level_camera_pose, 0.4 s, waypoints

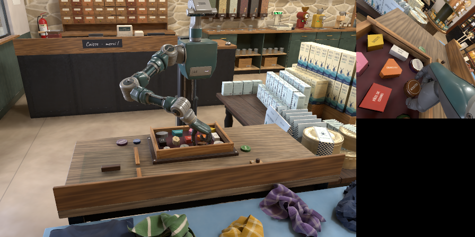R 117 655 1195, 0 100 0, 100 0 3, 34, tips 15 13 124, 15 80 125, 6 43 74, -10 40 66, -22 39 59. Base. Camera 699, 0 40 92, 100 -1 0
R529664549500600500600500503034t500500500i500500500m500500500r500500500l500500500 B500500500

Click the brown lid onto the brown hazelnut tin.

R529662549503597477600498503034m500500499
